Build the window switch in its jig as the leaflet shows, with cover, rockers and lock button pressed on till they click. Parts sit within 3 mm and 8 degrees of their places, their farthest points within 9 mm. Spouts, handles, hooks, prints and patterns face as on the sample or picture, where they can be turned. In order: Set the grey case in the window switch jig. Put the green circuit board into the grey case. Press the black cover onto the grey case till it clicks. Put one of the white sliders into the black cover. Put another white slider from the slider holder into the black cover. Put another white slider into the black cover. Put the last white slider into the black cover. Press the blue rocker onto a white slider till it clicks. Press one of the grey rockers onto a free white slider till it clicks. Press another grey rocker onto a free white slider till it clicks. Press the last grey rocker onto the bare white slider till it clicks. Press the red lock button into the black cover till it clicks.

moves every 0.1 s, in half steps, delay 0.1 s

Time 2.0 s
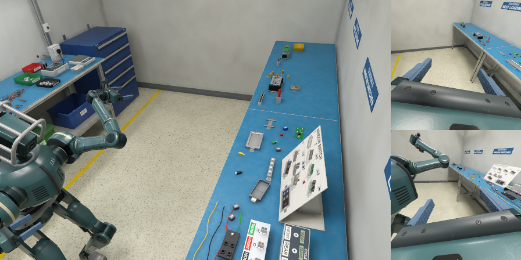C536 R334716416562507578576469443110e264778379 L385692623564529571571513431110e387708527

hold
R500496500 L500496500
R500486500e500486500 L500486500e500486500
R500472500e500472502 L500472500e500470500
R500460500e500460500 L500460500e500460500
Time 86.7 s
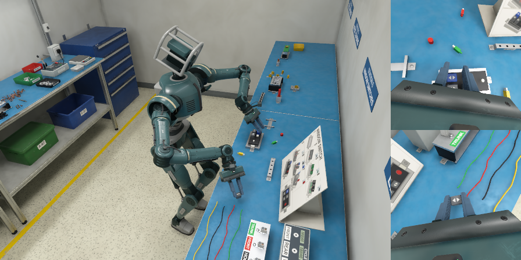C536 R537757478527573437409499460025e453701486 L589757599554572457438500422031e565702697

R536468595500480500500 L562510520498536500500
R535476597500480500500 L560514518498538500500
R537484601500480500500 L560514518498538498500
R535488599500480500500 L558516519498536498500
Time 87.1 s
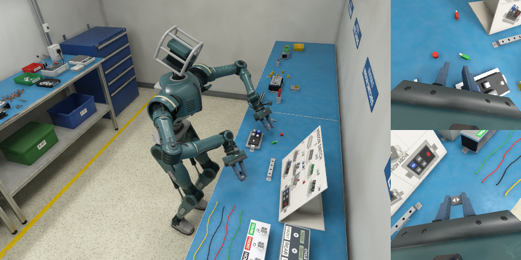C536 R545751500536573442416499446025e465700488 L603759603540572443419499442031e562699704

R531494588502482500500e557500521 L552516516498532498500
R528498577502484500500e551498520 L544516515498530498500
R528498575500486500500e555502525 L539516512498528500500
R531498586500484500500e558506530 L535516512500524500500
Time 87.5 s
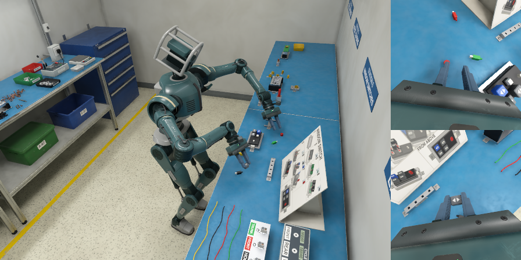C536 R552750518543573447423499436025e477701493 L613763607527571434408499462031e562697703

R535496597500480500500e563506536 L525514508500518498500
R537498601500480500500e566506543 L512508504498510498500
R536498603500480498500e567502549
R534498603500480498500
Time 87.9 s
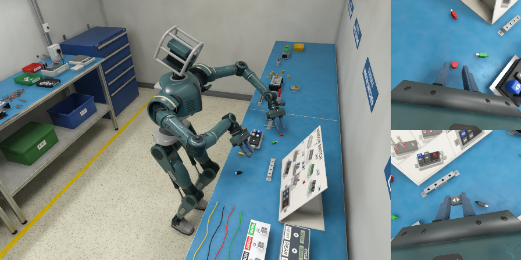C536 R560749540551573454433499425025e492702502 L617765608521570432405500470031e563701702

R535500601500480500500
R535502601502480500500 L500500500
R535504601502478500500
R536508603500478500500
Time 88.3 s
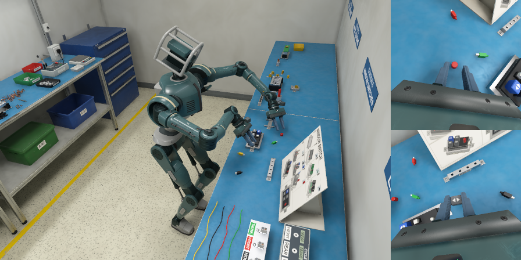C536 R568750562557573463446499416025e504703515 L617765608522570432405500470031e563701702

R536514603500480498500
R535518601500480498500e539506571
R530520594500480500500
R524516577500484500500
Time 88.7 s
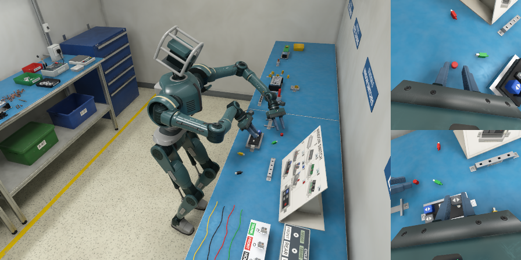C536 R576753584562573471459499409025e513705531 L617765608522570432405500470031e563701702

R518512553500488500500
R510506526
hold
hold
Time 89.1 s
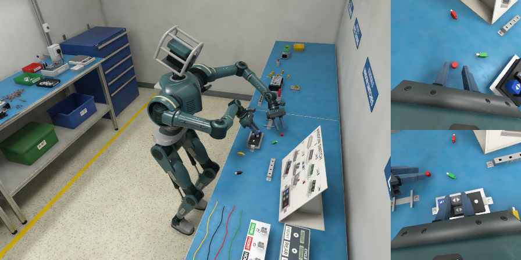C536 R579755591563573474464499407025e515706537 L617765608522570432405500470031e563701702

R504508499 L506510489
R509516497 L511520480
R507518497 L509524479
R502516498 L506522485502500500500
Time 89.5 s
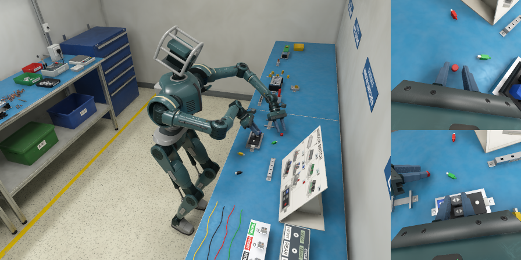C536 R580758591563573475464499407025e515707537 L618768604521570432405500470031e565703699

R500514500 L504516490
R502518500 L501510494
R502524500 L502506500
R500530500
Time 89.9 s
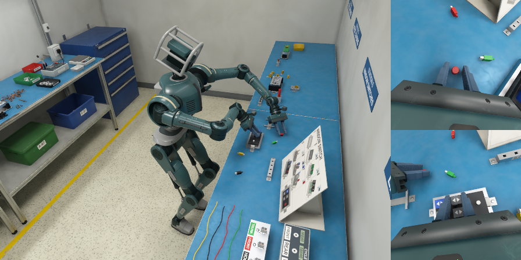C536 R580761591564573474464499407025e515710537 L619771603521571433405500470031e565704696

R498532500 L500500500
R498540500
R498540500
R498538500
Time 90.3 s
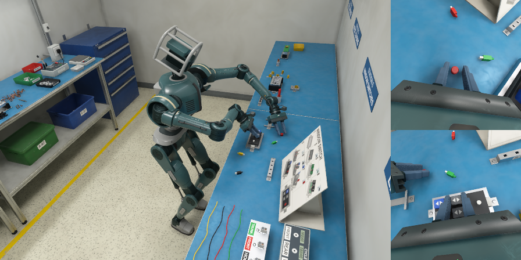C536 R580762591566570474464499407025e515710538 L618770603522571432405500470031e565704696

R498524500
R498510500
R498506500
R498506502
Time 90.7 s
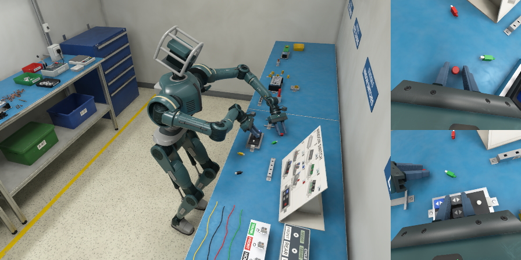C536 R580762591565572474464499407025e515710537 L619771603521571433405500470031e565704696

hold
hold
R498504502501500504510 L500500500500500500469
R498504502501500504506
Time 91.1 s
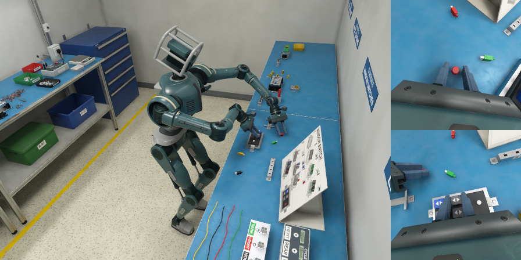C536 R580762591564573475464499407029e515710537 L619771603521571433405500470030e565704697

R500498500
R500494500
R500478498
R499460494500498500500 L500498500
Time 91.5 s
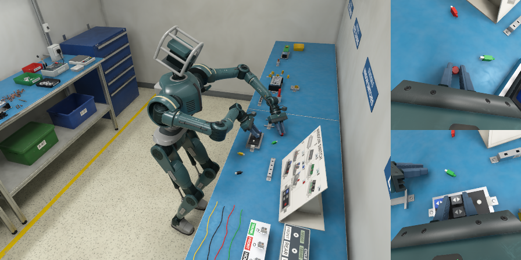C536 R580760591563573475464499407031e515709537 L619771603521571432405500470017e565704697

R493454465500492500500 L500476500
R488460433500486500500 L496452497e498466510
R483472414500482498500 L472440487500492500500e498448514
R484484410500482498500e444476404 L447442475500486502500
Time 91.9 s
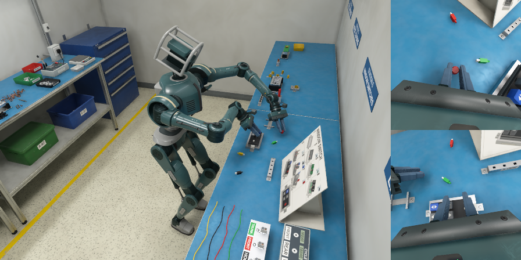C536 R578751579566573481473499404031e509703522 L616762602523571433405500467017e565697698

R483492414500484500500e441482416 L434456469500484500500
R483496416500484500500e435486423 L428470468500482500500e498474502
R483504414500482500500e429488426 L422482465500482502500
R484508412498482500500 L421488463500482502500
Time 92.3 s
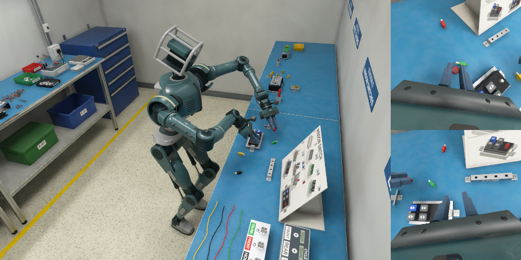C536 R574751560568573490486499401031e494700504 L601755595532571437410500456017e565691699

R486510425500486498500 L419492461500482500500
R489514444500490500500 L419496463498482500500
R495512467500494500500 L419500463498480500500e519522454
L419506463500480500500
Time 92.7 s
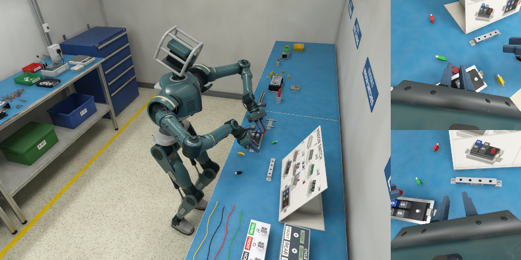C536 R571753547569572495494499400031e482700496 L582754587540570441417500444017e568696692

L430510467500484502500
R500498500 L449512476498488502500
L472508487
L488504496500498500500
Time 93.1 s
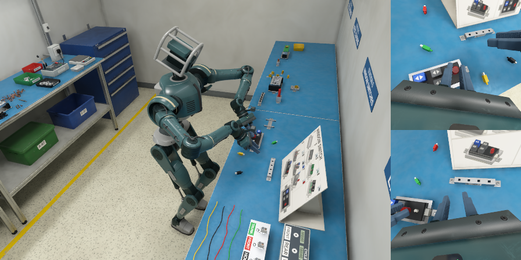C536 R571753546569572495494499400031e482700495 L571755582545570445423499436017e571701682

hold
hold
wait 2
L506514499
L509528495
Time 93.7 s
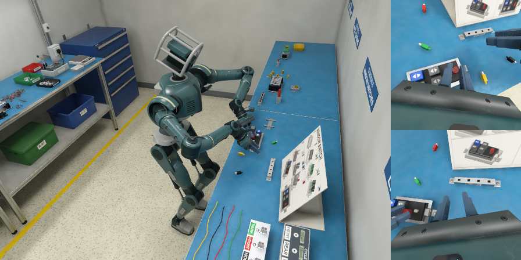C536 R571753546569572495494499400031e482700495 L571757582545570445423499436017e571702681

L507526497
L502520500
L500522500e499508496
L500530500e499510494
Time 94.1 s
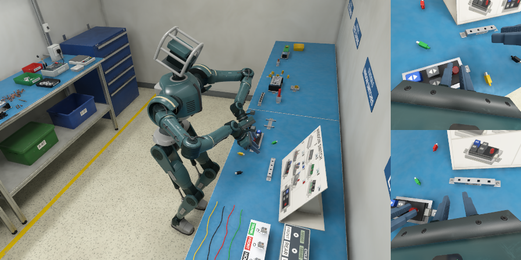C536 R571753546569572495494499400031e482700495 L571762581545570444423499436017e571705681

L502528502
L501530504
L501532504
L501530504
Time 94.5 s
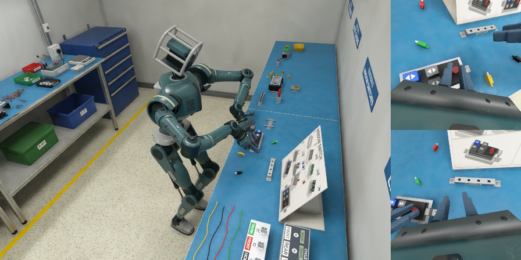C536 R570753547569572495494499400031e482700496 L571762581547567443423500436017e570706681

L501520504
L501510504
L501508504
hold
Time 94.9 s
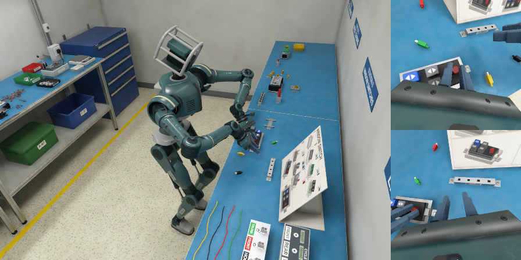C536 R571753546569572495494499400031e482700496 L571762581546569444423499436017e570705681

hold
hold
L501506504504498503510
L502504502
L502502502
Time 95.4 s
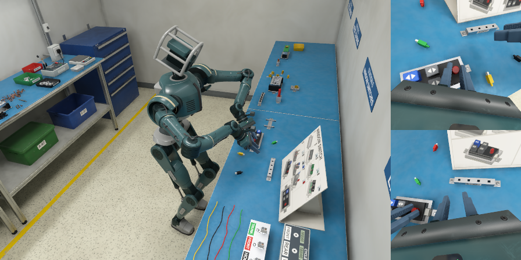C536 R571753546569572495494499400031e482700496 L572763581545570445423500436027e570705680

L500492500500500500500
L500476500
L499458504e503468507
L497438522
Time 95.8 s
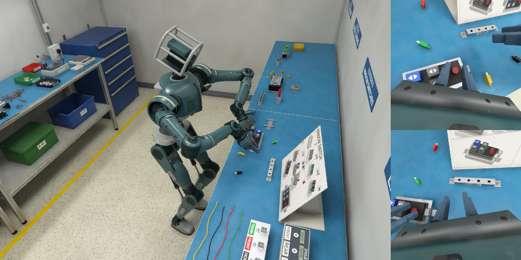C536 R571753546569572495494499400031e482700496 L572758582545570445423499436027e571702681

L493426543
L492430564
L492440574
L492460562
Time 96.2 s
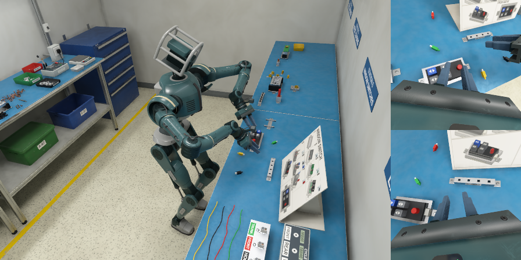C536 R571753546569572495494499400031e482700495 L570743594545570445423499436027e566694696

L496476540
L499490518
L499498506
hold
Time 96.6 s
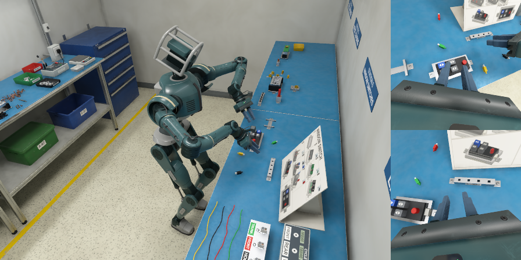C536 R571753546569572495494499400031e482700495 L569740600545570445423499436027e563692703

hold
hold
hold
hold
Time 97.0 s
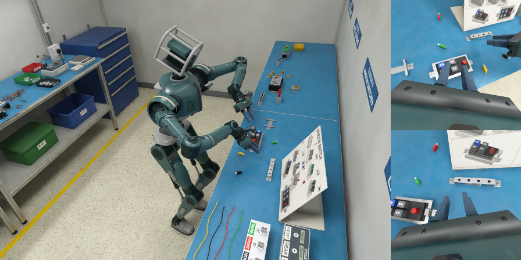C536 R571753546569572495494499400031e482700496 L569740600545570445423500436027e563692703

hold
hold
hold
hold
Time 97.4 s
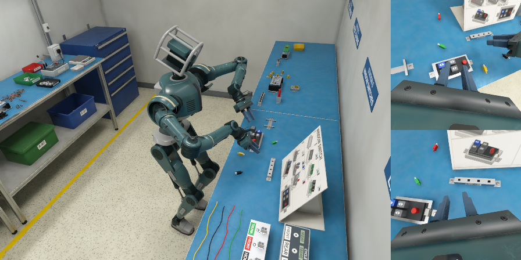C536 R571753546569572495494499400031e482700496 L569740600545570445423500436027e563692703

done
